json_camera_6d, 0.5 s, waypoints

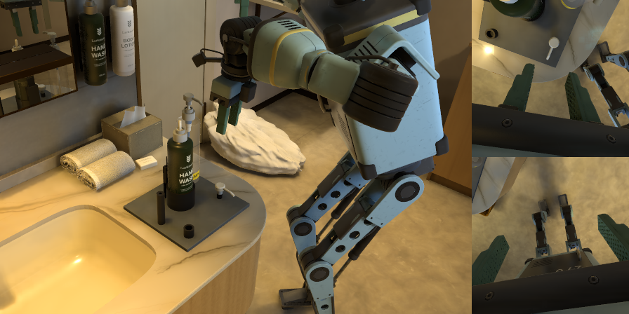R 13 -396 1252, -6 83 55, -10 -55 83, 110. L -19 -74 1066, -16 80 58, 51 -43 74, 39. Camera 755, 6 -83 -55
{"right": {"position": [0.013, -0.396, 1.252], "rotation": [-0.993, 0.007, -0.120, -0.104, -0.551, 0.828], "gripper": 0.110}, "left": {"position": [-0.019, -0.074, 1.066], "rotation": [-0.844, -0.414, 0.342, 0.513, -0.435, 0.740], "gripper": 0.039}}

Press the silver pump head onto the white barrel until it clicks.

{"right": {"position": [0.013, -0.396, 1.252], "rotation": [-0.993, 0.006, -0.120, -0.104, -0.551, 0.828], "gripper": 0.110}, "left": {"position": [-0.039, 0.049, 1.163], "rotation": [-0.884, -0.377, 0.277, 0.441, -0.471, 0.764], "gripper": 0.039}}
